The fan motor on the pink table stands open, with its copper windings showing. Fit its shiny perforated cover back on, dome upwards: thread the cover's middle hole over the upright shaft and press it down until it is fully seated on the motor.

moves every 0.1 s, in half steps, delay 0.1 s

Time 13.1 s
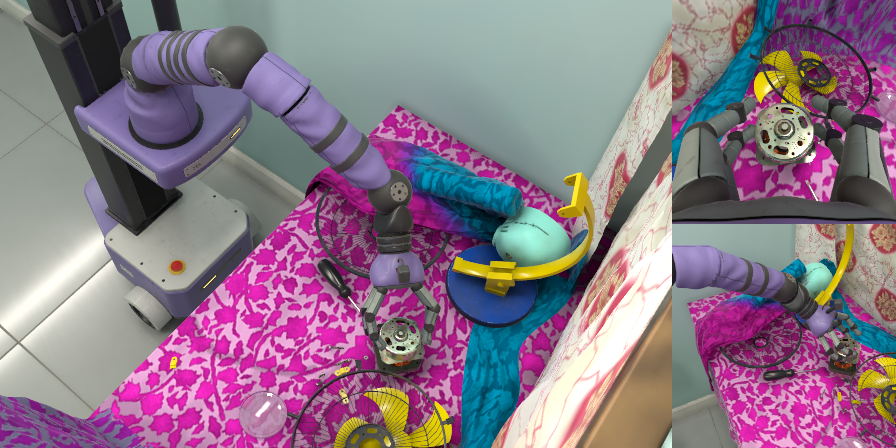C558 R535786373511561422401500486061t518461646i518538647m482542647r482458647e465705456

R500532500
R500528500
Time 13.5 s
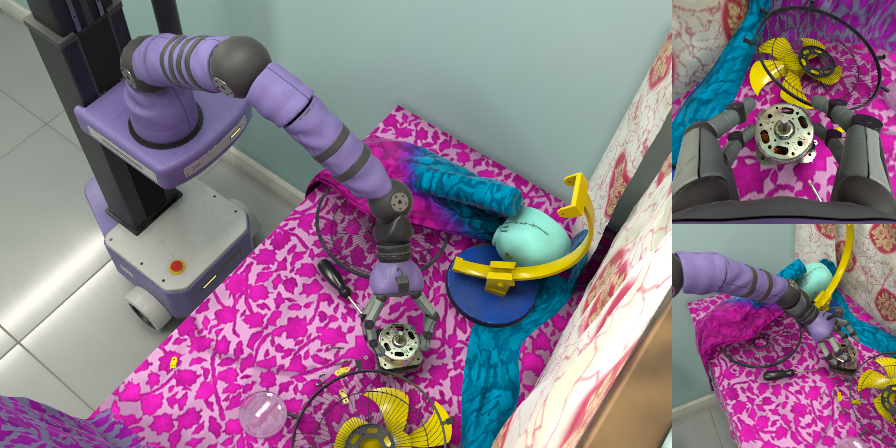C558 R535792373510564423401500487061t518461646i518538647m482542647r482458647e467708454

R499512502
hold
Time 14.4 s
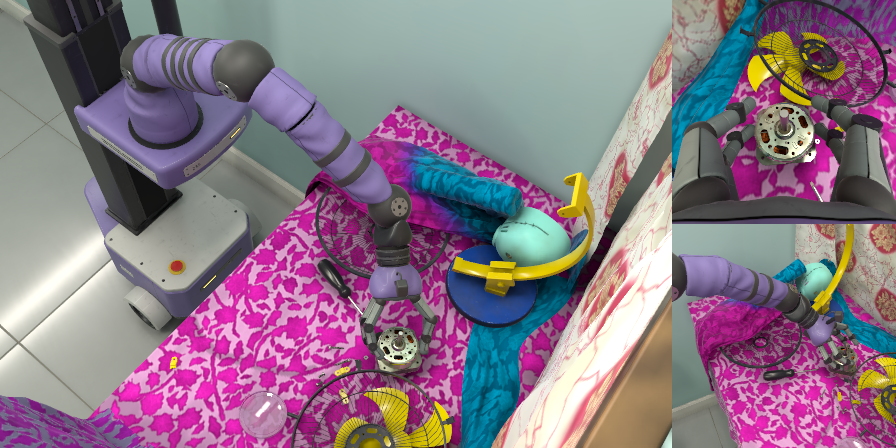C558 R535796373510564423401500487061t518461646i518538647m482553647r482447647e468709454

Rm500497500r500502500
Rm500489501r500511501
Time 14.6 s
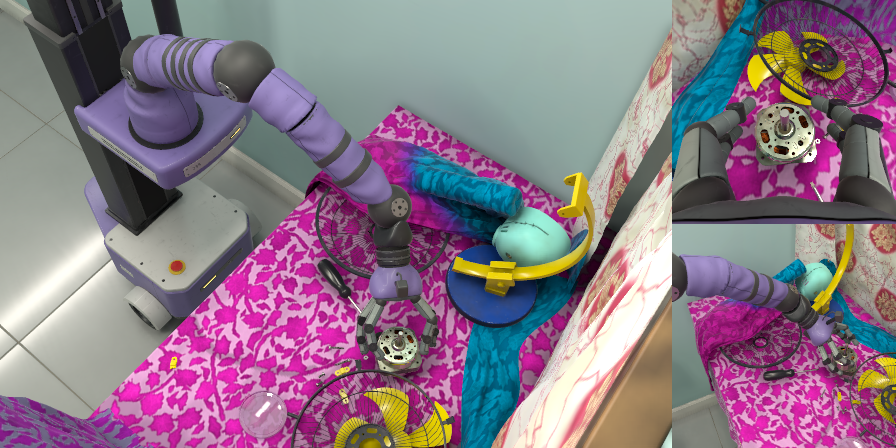C558 R535796373510564423401500487061t518461646i518538647m482564645r482437645e468709454

Rm500489501r500511501
Rm500493501r500507501
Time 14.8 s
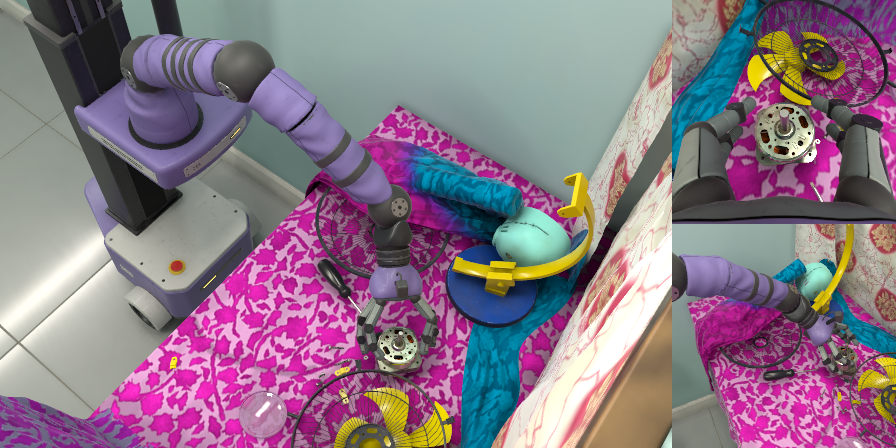C558 R535796373510563423401500487061t518462646i518538647m482556646r482444646e468709454

hold
hold
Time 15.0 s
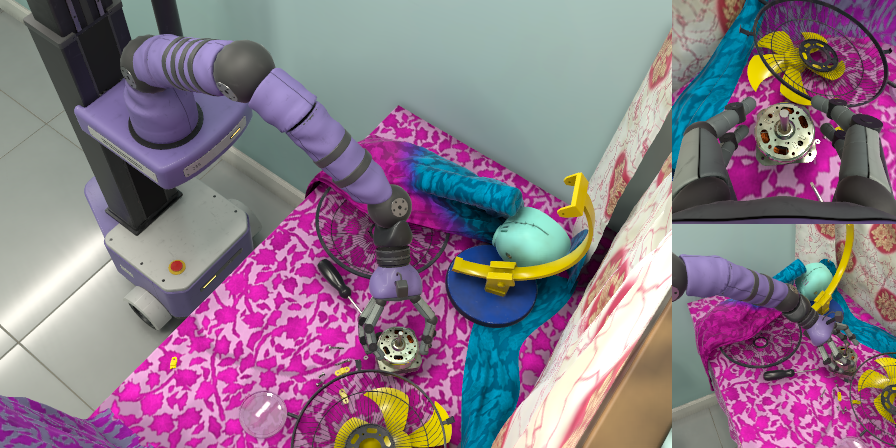C558 R535796373510563423401500487061t518462646i518538647m482553646r482448646e468709454

R500474500t500504500i500495500m500494500r500506500
R499452502m500489500r500511500
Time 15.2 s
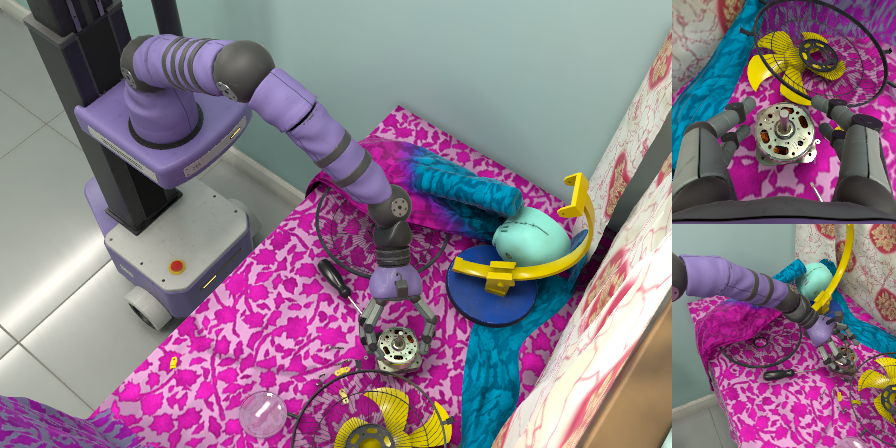C558 R535796373510563423401500487061t518461646i518538647m482551647r482449647e468709454

R497458501t500505500i500495500m500488500r500512500
R498478499t500505500i500495500m500488500r500512500
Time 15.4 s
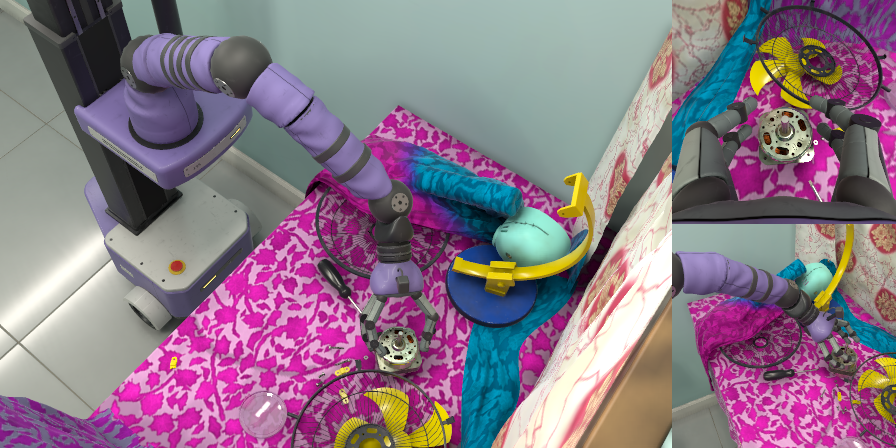C558 R535789373510563423401500487054t518465646i518535647m482545647r482455647e466706455

Rm500488500r500512500
Rt500506499i500490498m500492499r500508499
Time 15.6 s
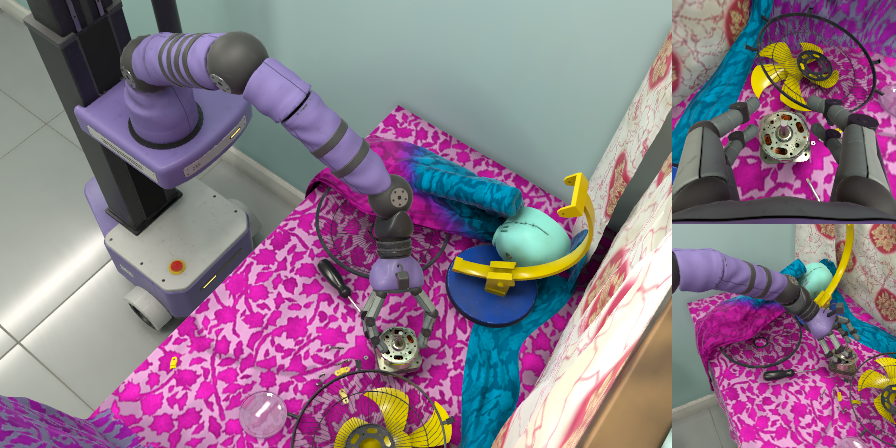C558 R535788373510564423401500487049t518467647i518533647m482538647r482462647e465706455

R500504500t500522493i500468489m500470491r500530491
R500508500t500500501i500501500m500497500r500503500
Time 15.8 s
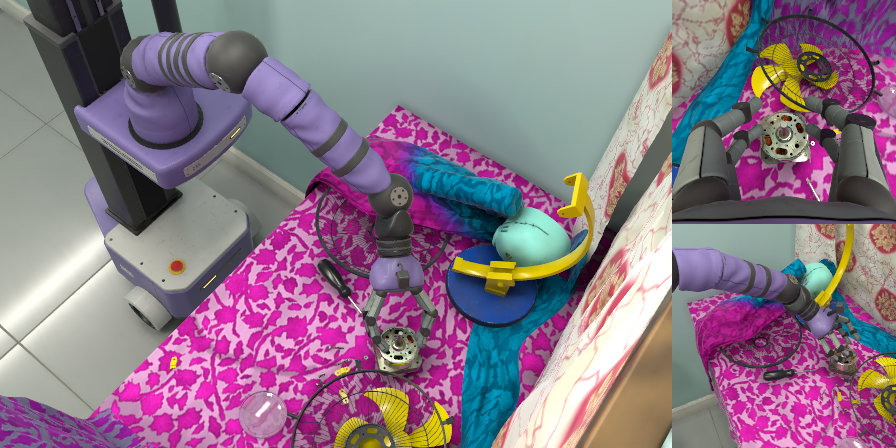C558 R535788373510563423401500487041t518471646i518528646m482532646r482468646e465706455

R500510500t500495501i500508502
R500512500
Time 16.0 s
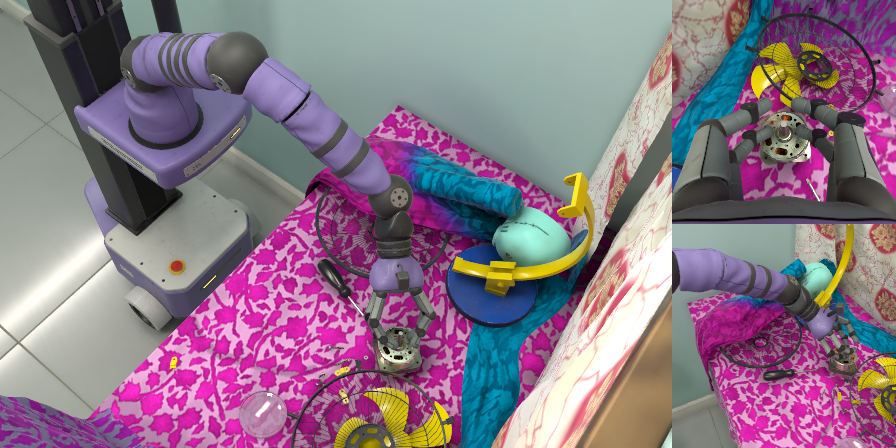C558 R535789373510563423401500487015t518482643i518513642m482518643r482481643e466706455

R500516500t500495501
R499518502
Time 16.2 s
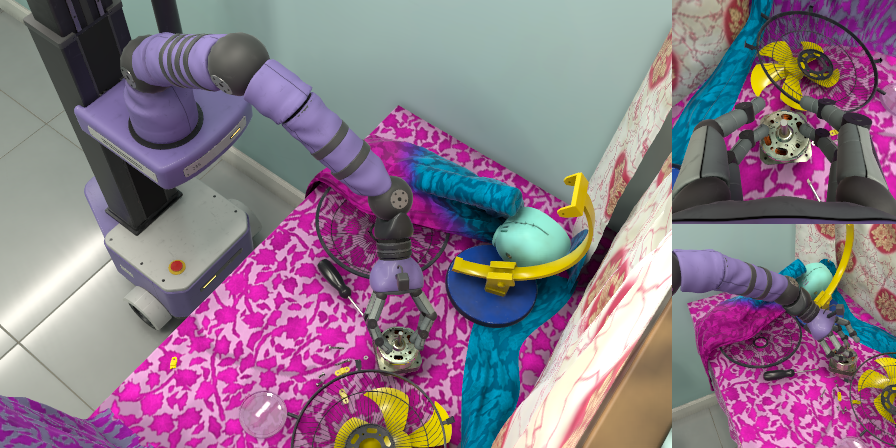C558 R535790373510563423401500487043t518470646i518529646m482529646r482471646e466707455

R499518502
R500524500
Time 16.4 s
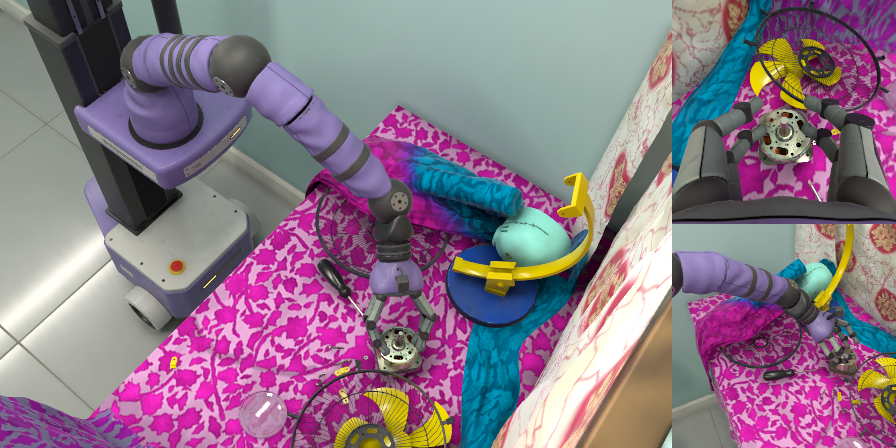C558 R535791373510563423401500487045t518469647i518530646m482529646r482470646e467707455

R502530501m500502501
R501536503
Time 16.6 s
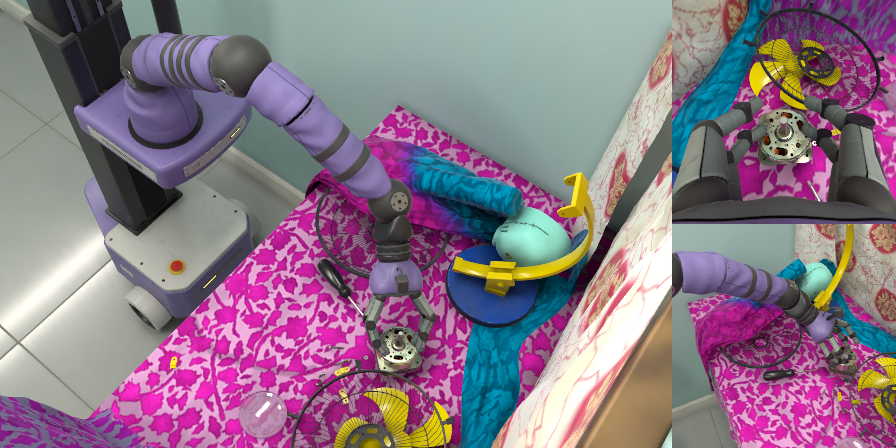C558 R535792373510562423401500487045t518469647i518530646m482529646r482471646e467708455

R499538502r500498501
R501540503
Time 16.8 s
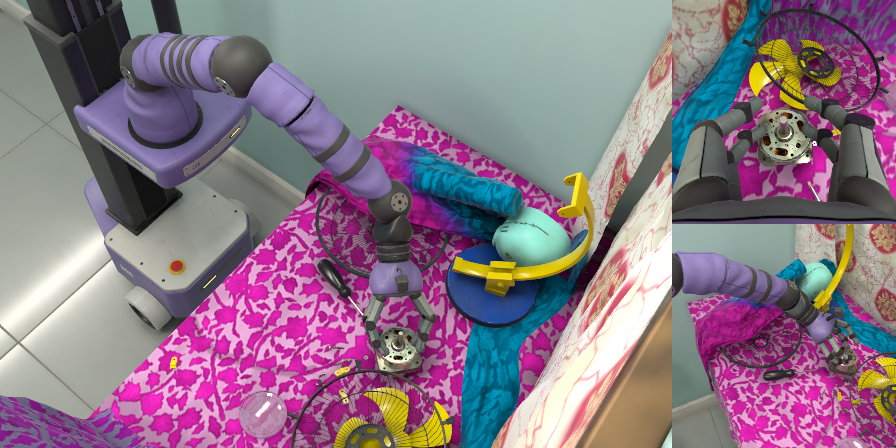C558 R534792373509562422401499487045t518469647i518530646m482529645r482471646e467708455

Rm500503503
Rr500498501
Rm500504503
Rr500497501
R501538503t500498500i500503500m500508503r500494501
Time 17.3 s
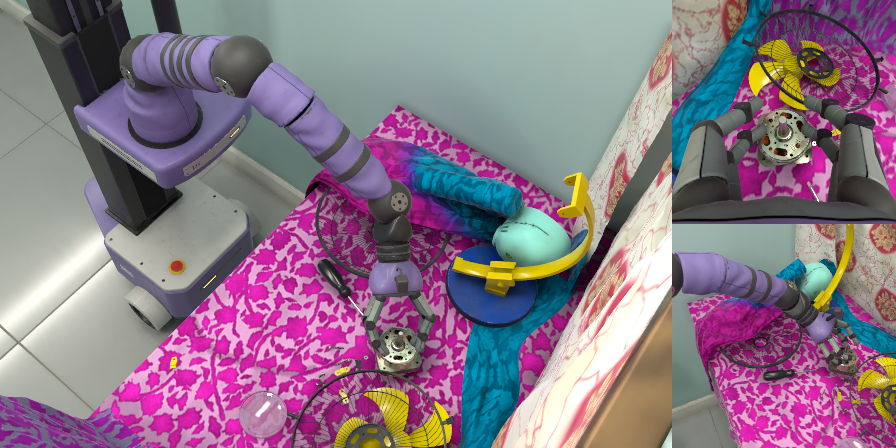C558 R534792373509562422401499487045t518469647i518530646m482529645r482470646e467708455

R501524503t500492500i500509500m500515503r500487501
R503506504t500487499i500514500m500524502r500479500
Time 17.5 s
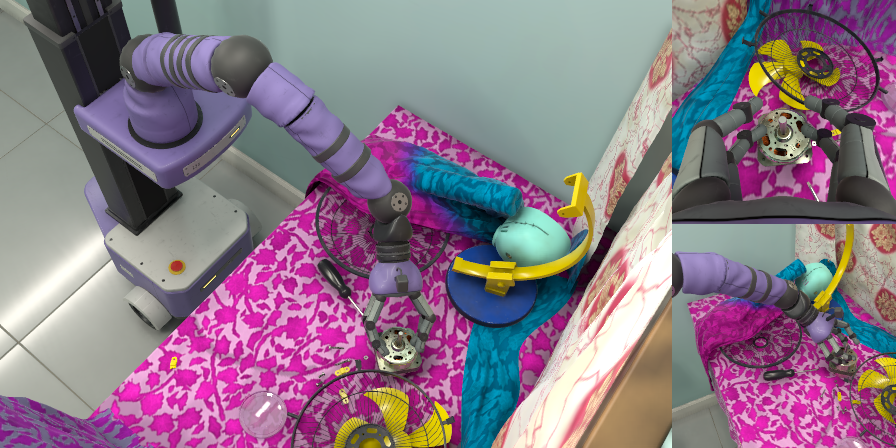C558 R534792373509562422401499487047t518468647i518531646m482529645r482470646e467708455

R503480504t500483500i500517500m500533501r500470499
R499454506t500484500i500516500m500537498r500465498
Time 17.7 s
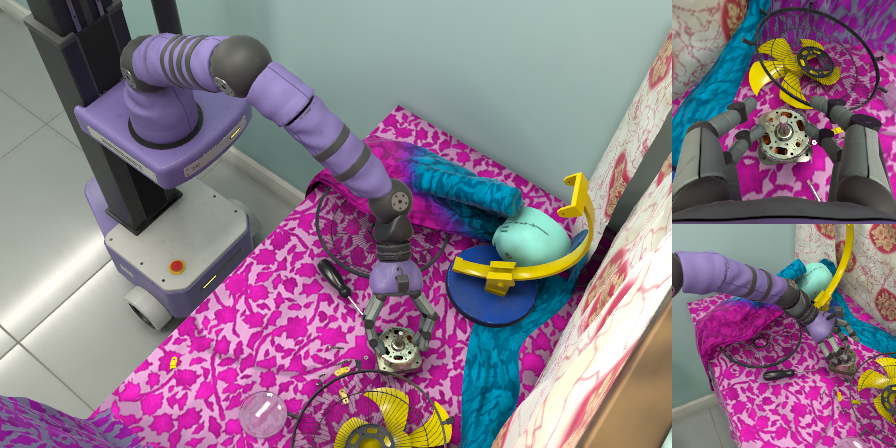C558 R534791373509563423401499487064t518460646i518540647m482540648r482463647e467708455

R496432516t500490500m500511499r500484499
R496428531m500497499r500500501
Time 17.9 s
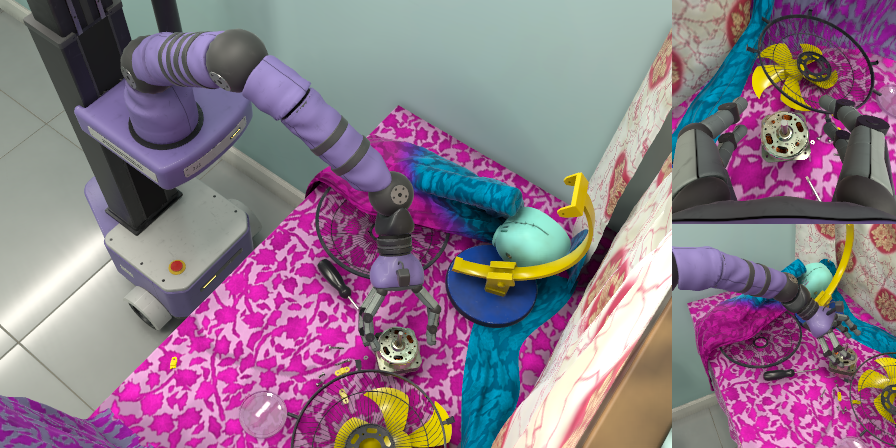C558 R534783375510563423401500487086t518448647i518551647m482563646r482438645e464703457

R494434548m500490500r500508501
R491438558m500493500
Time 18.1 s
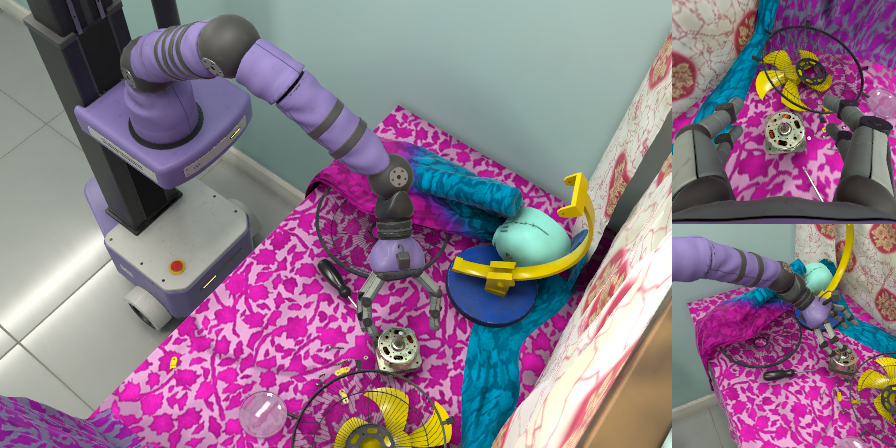C558 R534777378510563423401500487089t518448647i518552647m482558646r482441646e463700458

R492448561r500504500
R494460557r500502500
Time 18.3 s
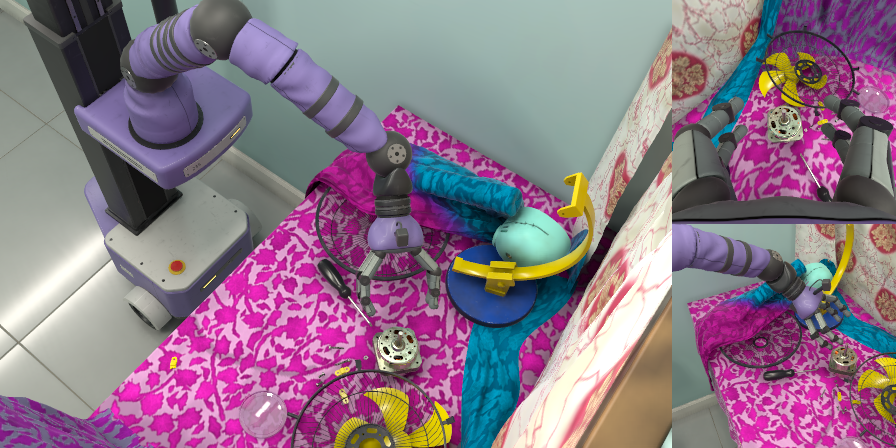C558 R533771385510563423401500487089t518447646i518553647m482554646r482446646e460695463

R493472546
R495482533
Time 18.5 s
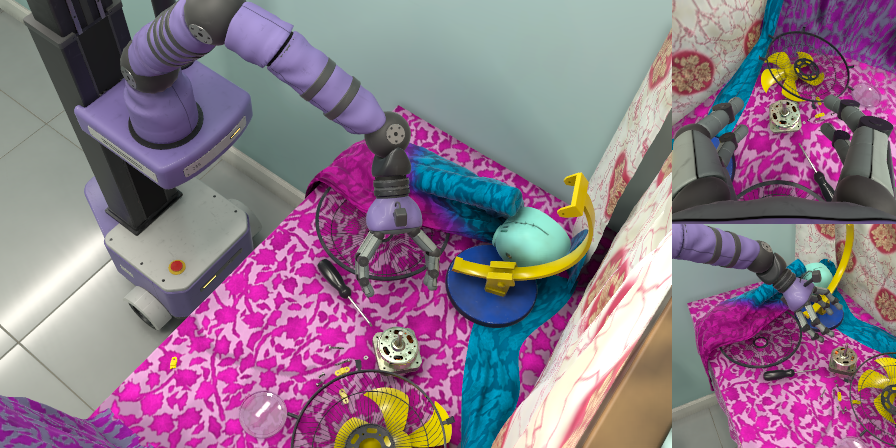C558 R532766392510563423401500487089t518447646i518553647m482553646r482447646e457689468

R496494516
R500498504
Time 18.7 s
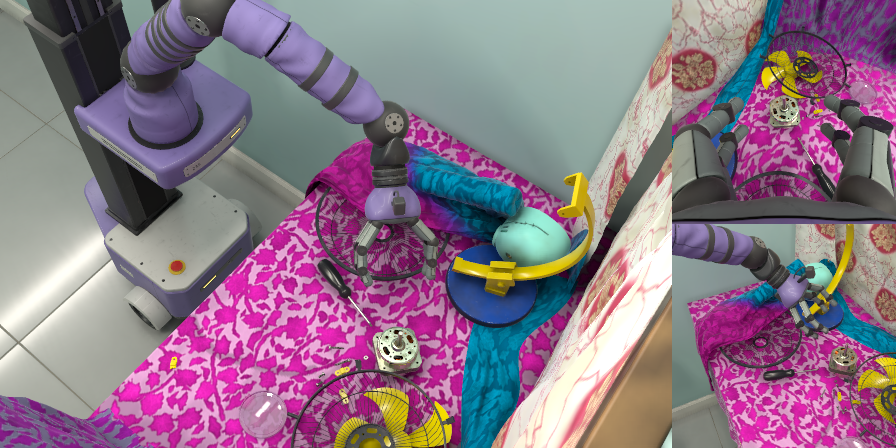C558 R532765394510563423401500487089t518447646i518553647m482553646r482447646e456688469

hold
hold
